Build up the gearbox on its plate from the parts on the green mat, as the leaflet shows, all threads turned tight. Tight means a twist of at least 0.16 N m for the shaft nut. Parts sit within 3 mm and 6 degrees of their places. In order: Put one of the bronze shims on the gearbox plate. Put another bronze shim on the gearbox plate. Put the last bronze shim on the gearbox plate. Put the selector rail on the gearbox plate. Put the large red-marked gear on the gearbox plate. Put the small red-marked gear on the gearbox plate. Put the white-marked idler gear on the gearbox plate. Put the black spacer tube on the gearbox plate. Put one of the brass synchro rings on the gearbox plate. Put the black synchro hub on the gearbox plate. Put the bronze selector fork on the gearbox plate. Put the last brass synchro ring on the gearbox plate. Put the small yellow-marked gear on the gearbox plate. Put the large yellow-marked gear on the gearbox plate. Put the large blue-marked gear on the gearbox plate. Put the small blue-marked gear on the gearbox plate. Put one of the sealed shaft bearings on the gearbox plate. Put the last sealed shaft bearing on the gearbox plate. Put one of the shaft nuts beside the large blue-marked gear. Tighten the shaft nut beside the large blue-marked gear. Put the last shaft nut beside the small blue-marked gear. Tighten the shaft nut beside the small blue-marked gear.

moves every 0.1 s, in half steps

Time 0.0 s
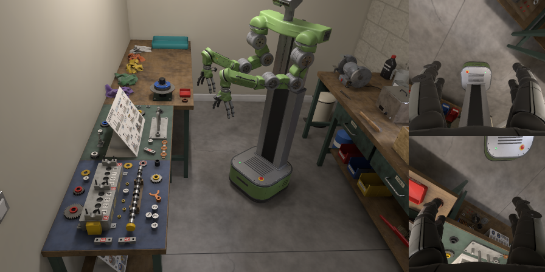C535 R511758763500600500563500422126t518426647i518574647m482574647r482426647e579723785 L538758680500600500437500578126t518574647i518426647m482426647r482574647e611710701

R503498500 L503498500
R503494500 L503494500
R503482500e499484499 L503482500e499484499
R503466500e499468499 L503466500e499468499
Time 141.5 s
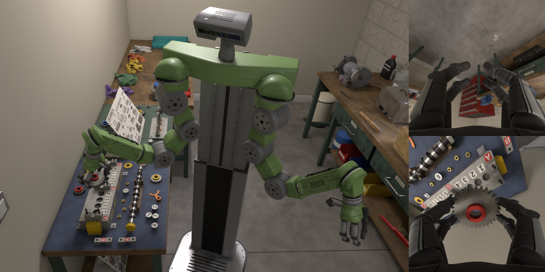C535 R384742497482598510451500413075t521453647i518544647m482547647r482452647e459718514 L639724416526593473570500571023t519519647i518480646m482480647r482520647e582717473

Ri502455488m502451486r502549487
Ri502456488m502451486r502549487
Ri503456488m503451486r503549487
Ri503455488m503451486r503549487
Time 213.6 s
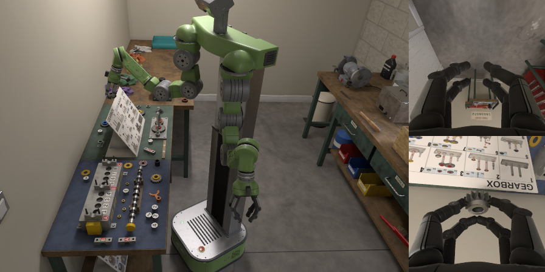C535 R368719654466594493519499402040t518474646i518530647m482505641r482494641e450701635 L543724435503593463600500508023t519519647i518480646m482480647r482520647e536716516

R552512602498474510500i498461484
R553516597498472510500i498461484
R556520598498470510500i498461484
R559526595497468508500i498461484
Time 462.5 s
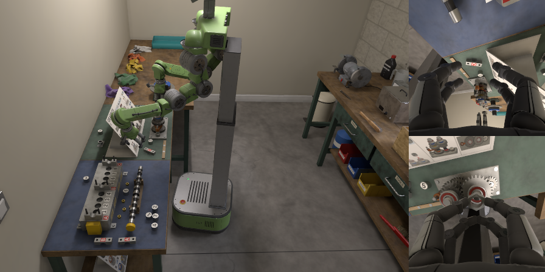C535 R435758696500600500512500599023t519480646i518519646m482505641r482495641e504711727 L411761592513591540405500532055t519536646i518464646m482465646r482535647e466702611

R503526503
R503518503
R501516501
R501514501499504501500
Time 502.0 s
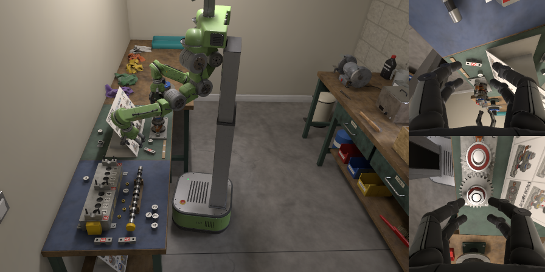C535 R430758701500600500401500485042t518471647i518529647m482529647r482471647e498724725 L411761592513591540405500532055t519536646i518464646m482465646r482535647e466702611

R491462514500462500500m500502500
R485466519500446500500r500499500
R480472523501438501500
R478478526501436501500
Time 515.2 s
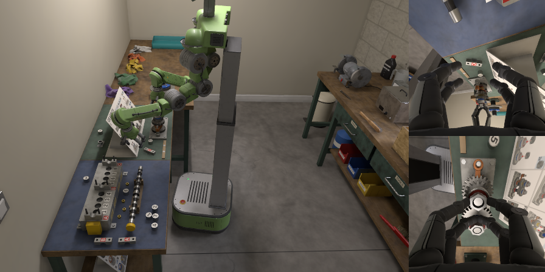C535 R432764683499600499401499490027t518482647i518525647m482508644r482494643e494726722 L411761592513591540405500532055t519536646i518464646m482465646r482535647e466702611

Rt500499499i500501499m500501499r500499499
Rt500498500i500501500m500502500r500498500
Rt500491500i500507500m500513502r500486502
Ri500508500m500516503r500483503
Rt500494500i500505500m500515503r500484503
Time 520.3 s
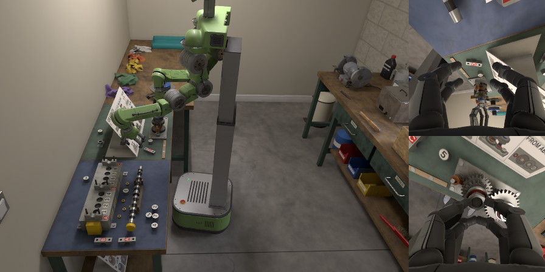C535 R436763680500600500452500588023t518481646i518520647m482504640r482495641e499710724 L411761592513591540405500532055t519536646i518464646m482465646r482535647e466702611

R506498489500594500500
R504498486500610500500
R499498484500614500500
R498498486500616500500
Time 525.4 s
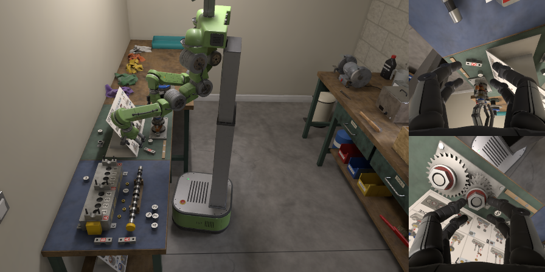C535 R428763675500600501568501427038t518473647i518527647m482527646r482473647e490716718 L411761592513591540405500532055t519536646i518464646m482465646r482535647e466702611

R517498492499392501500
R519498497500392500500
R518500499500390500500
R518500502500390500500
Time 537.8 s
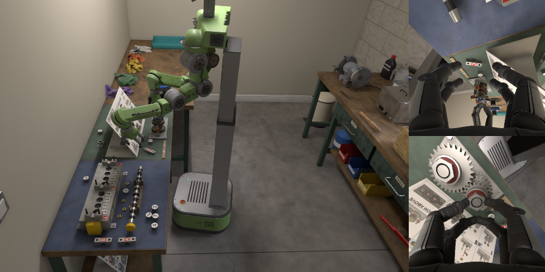C535 R428764675500600500569500428023t518481646i518520646m482504641r482495641e489722718 L411761592513591540405500532055t519536646i518464646m482465646r482535647e466702611

R492498515500618500500
R495498518500616500500
R498498518500616500500e501502504
R502498517500616500500e504494504
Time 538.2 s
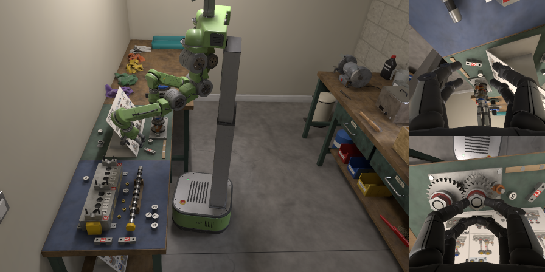C535 R427764679500600500489500401023t518481646i518520646m482504641r482495641e489725718 L411761592513591540405500532055t519536646i518464646m482465646r482535647e466702611

R506498519500616500500e508496506
R510498518500616500500e508500506
R513498515500616500500e511500506
R514498512500612500500e512498508
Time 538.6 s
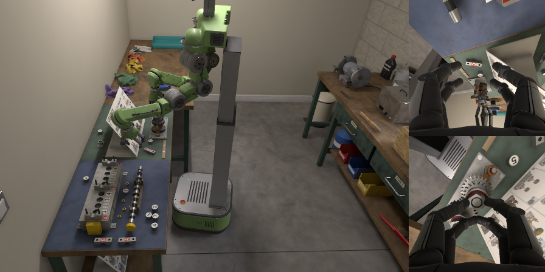C535 R429764682500600500418500443023t518481646i518520646m482504641r482495641e491725720 L411761592513591540405500532055t519536646i518464646m482465646r482535647e466701611

R514498509500594500500e510500505
R511498506500568500500e506502503
R506498503500536500500
R503498503
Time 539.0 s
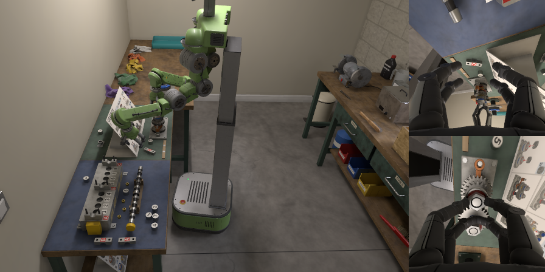C535 R431764683500600500402500482023t518481646i518520646m482504641r482495641e493725721 L411761592513591540405500532055t519536646i518464646m482465646r482535647e466701611

hold
R501498501500500500500
Rt500526488i500462480m500478487r500522487
Rt500509497i500486495m500492496r500508496
Rt500499500i500500501m500501500r500499500
Rt500499500i500501500
Rt500499500i500502500m500501500r500499500
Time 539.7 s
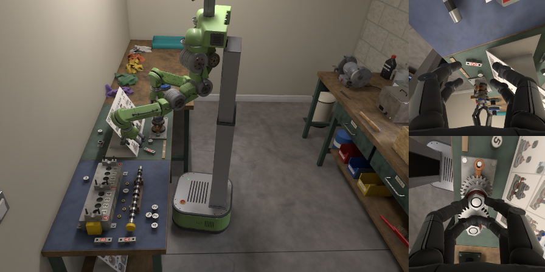C535 R431764683500600500402500482028t518478647i518521647m482506642r482493642e493725721 L411761592513591540405500532055t519536646i518464646m482465646r482535647e466701611

Rt500499500i500502500m500501500r500499500
Rt500495499i500505499m500508501r500492501
Rt500493499i500505499m500515503r500486503
Rt500495500m500516504r500485504
Rt500500501i500502500m500513503r500488503
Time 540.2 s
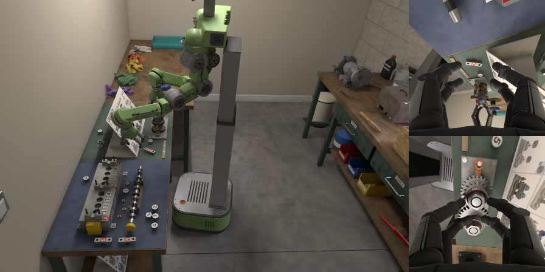C535 R431764683500600500402500482039t518472646i518526646m482519644r482481644e493725721 L411761592513591540405500532055t519536646i518464646m482465646r482535647e466701611

R501498501500496500500m500507502r500493502
R499498501500478500500m500504501r500496501
R494500500500454500500
R492500497500426500500
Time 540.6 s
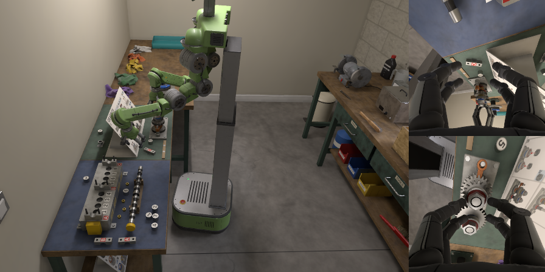C535 R430764683500600500406500466038t518473647i518527646m482526646r482474646e492724721 L411761592513591540405500532055t519536646i518464646m482465646r482535647e466701611

R492500494500404500500
R492498491500394500500
R492498488500392500500m500501500
R495498486500390500500
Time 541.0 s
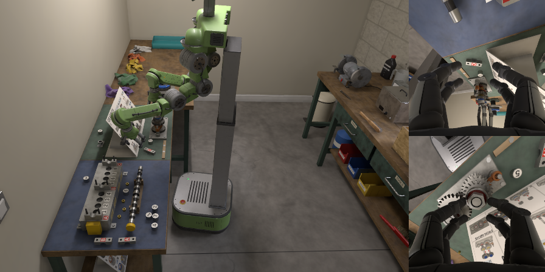C535 R428764680500600501455501411038t518473647i518527646m482526646r482474646e490721719 L411761592513591540405500532055t519536646i518464646m482465646r482535647e466701611

R499500484499392501500
R504500486497392500500
R506498486500392500500
R508498488500392500500
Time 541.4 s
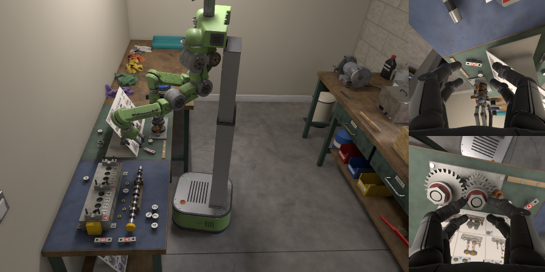C535 R428764677500600501534500406038t518473647i518527646m482527646r482474646e490718719 L411761592513591540405500532055t519536646i518464646m482465646r482535647e466701611

R511498488500392500500
R513500491500392500500
R517498492500392500500
R519498497499392501500
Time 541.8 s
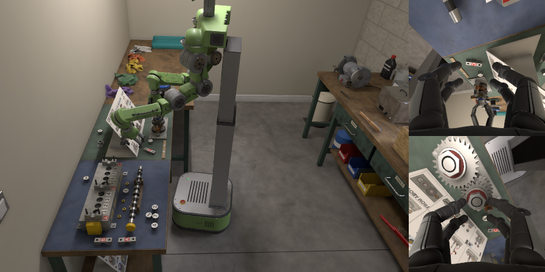C535 R430764674500600501591500460038t518473647i518527646m482527646r482474646e491715719 L411761592513591540405500532055t519536646i518464646m482465646r482535647e466701611

R518498499499392501500
R518500502500392500500
R518500505500392500500
R517500509500392500500
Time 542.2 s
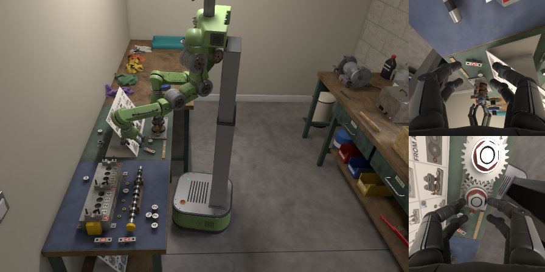C535 R433764674500600500592500538038t518473647i518527646m482527646r482474646e494713721 L411761592513591540405500532055t519536646i518464646m482465646r482535647e466701611

R516500512500392500500
R513498515500392500500
R509498516500392500500
R508500517500392500500
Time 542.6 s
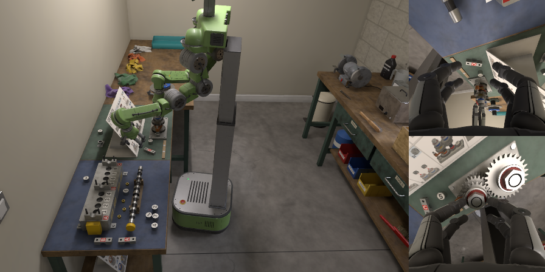C535 R436764677500600500536500593038t518473647i518527646m482527646r482474646e497709723 L411761592513591540405500532055t519536646i518464646m482465646r482535647e466701611

R503500519500392500500e510494508
R501500518500392500500e505500506
R498498515500396500500e503500503
R498498513500414500500e501500501
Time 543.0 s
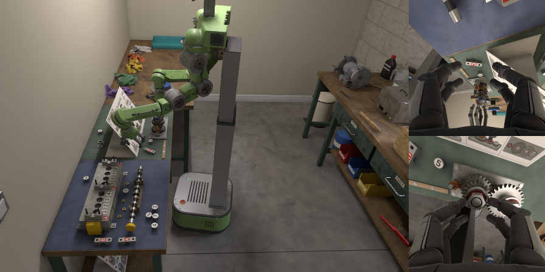C535 R436764680500600500459500591038t518473647i518527646m482527646r482474646e499708724 L411761592513591540405500532055t519536646i518464646m482465646r482535647e466702611

R498500510500438500500e500504500
R500500506500466500500e500504500
hold
hold
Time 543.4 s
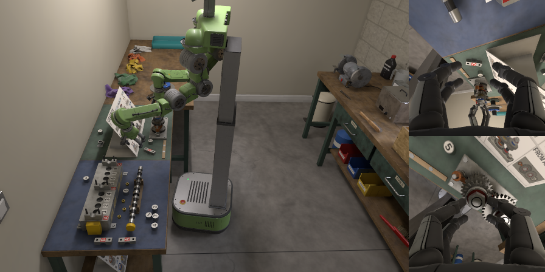C535 R435764681500600500434500575038t518473647i518527646m482527646r482474646e499709724 L411761592513591540405500532055t519536646i518464646m482465646r482535647e466702611

hold
Rt500506499i500495500m500495500r500505500
Rt500512499i500489500m500490500r500510500
Rt500513500i500488500m500489500r500511500
Rt500502500i500488500m500489500r500511500
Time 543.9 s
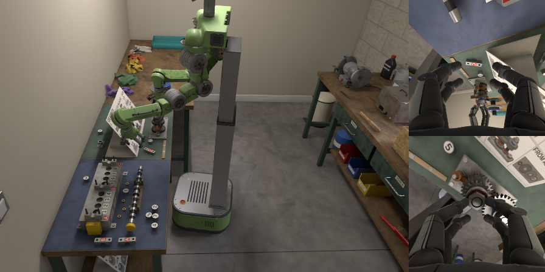C535 R435764681500600500434500575026t518480647i518522647m482519646r482481646e499709724 L411761592513591540405500532055t519536646i518464646m482465646r482535647e466702611

Rt500506497i500490496m500493497r500506497
Rt500519491i500472487m500479489r500521489
Rt500531483i500459474m500467478r500533478
Rt500533481i500456471m500469478r500531478
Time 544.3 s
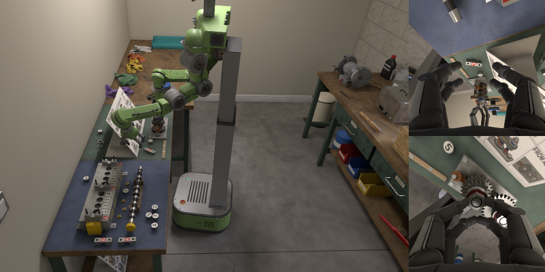C535 R435764681500600500434500575024t518480646i518520647m482505641r482495641e499709724 L411761592513591540405500532055t519536646i518464646m482465646r482535647e466702611

R503498500500512500500t500535481i500455471m500472481r500528481
R506498497500532500500m500472482r500528482
R506498495500558500500
R508498490499586501500t501534482
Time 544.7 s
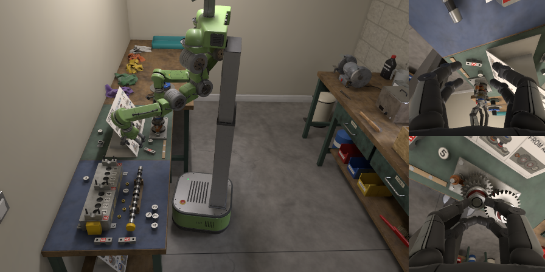C535 R436764680501600500453500588023t518481646i518520646m482505641r482496641e498710724 L411761592513591540405500532055t519536646i518464646m482465646r482535647e466702611

R506498486499602501500
R504498486500606500500
R499498487500606500500
R496498487500606500500
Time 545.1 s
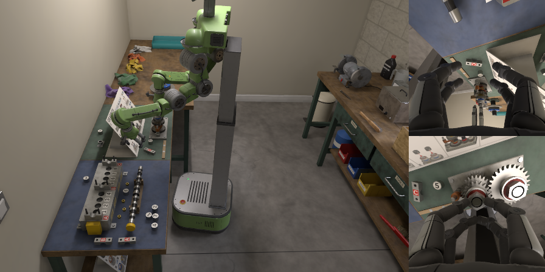C535 R436764677500600500528500596023t519481646i518520646m482505641r482496641e497714723 L411761592513591540405500532055t519536646i518464646m482465646r482535647e466702611

R494498487500606500500
R491498490500608500500
R489498494500608500500
R487498495500606500500
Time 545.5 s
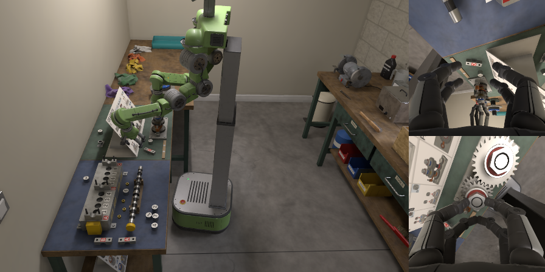C535 R434764674500600500588500547023t519481646i518520646m482505641r482496641e493718720 L411761592513591540405500532055t519536646i518464646m482465646r482535647e466702611

R487498498501606501500
R487498501501606501500
R487498504500606500500
R487498506500608500500
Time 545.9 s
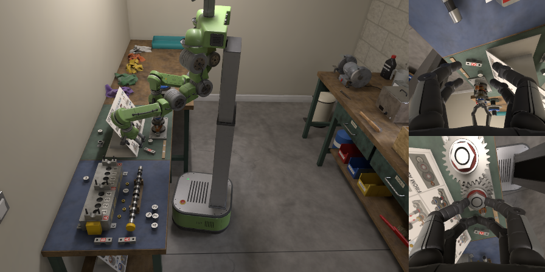C535 R430764674500600500595500470023t519481646i518520646m482505641r482496641e490721718 L411761592513591540405500532055t519536646i518464646m482465646r482535647e466702611

R490498509500606500500
R492498512500606500500
R494498514500606500500
R495498515500606500500
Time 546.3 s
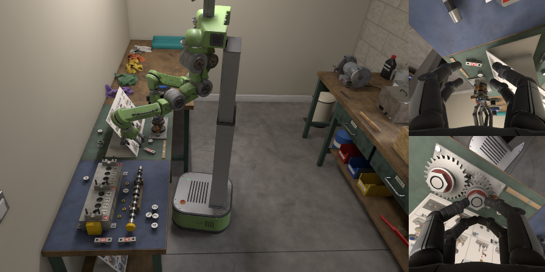C535 R428764676500600500546500411023t519481646i518520646m482505641r482496641e489724718 L411761592513591540405500532055t519536646i518464646m482465646r482535647e466702611

R499498517500606500500e500504503
R502498517500606500500e505500506
R503498516500594500500e504498504
R505498512500574500500e503500503
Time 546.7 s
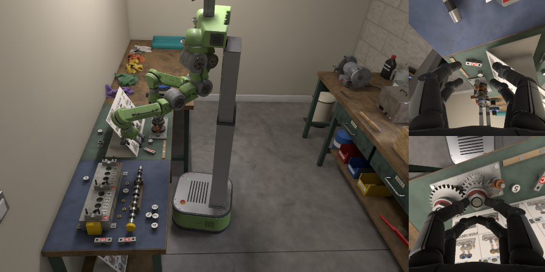C535 R427764680500600500472500404023t519481646i518520646m482505641r482496641e489725719 L411761592513591540405500532055t519536646i518464646m482465646r482535647e466702611

R505498509500556500500e503498503
R505498506500542500500e501496501
R505498506500536500500e501498501
R505498506500536500500e501500501
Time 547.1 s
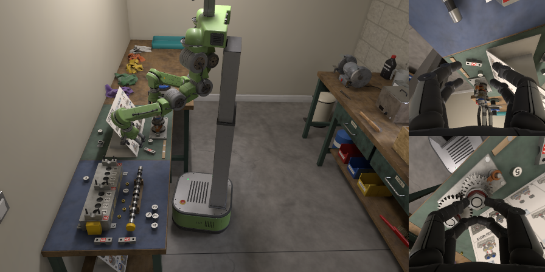C535 R428764681500600500440500420023t519481646i518520646m482505641r482496641e491725720 L411761592513591540405500532055t519536646i518464646m482465646r482535647e466701611

R504498504500536500500e503498500
R504498504500534500500
R507498505500534500500
R507498505500536500500
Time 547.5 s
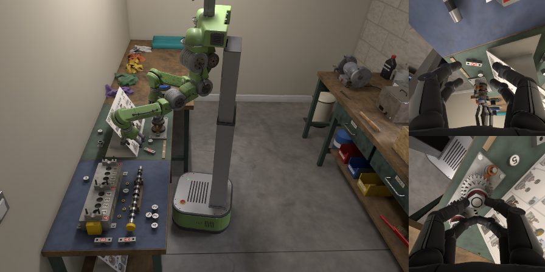C535 R429764682501600500422501437023t518481646i518520646m482505641r482496641e491725720 L411761592513591540405500532055t519536646i518464646m482465646r482535647e466701611

R506498503500536500500
R507498505500536500500
R507498505500536500500
R506498503500536500500
